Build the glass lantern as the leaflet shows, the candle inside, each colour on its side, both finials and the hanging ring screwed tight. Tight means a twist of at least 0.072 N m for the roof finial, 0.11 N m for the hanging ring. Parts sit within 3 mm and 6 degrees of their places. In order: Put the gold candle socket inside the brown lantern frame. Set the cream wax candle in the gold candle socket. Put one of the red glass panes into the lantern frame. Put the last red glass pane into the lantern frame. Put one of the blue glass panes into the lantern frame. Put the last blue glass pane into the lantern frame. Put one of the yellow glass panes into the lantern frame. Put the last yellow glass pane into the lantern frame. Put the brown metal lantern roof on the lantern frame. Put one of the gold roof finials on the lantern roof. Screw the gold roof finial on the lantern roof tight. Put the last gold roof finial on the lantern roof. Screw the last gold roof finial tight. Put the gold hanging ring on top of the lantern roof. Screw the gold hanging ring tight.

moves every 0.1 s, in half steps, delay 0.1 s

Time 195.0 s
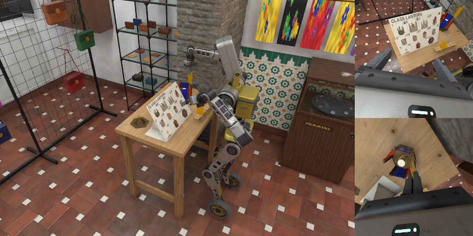C536 R529748751500600500585500552002e600708745 L523705568459563566588509547110e591719502

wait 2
R500502500
R498504499
R498508499
R498510499
R500510500
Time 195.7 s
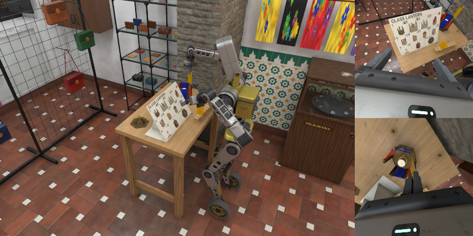C536 R529749750500600500585500552002e600709745 L523705568459563566588509547110e591719502

R500510500
R500510500
R500510500
R500508500
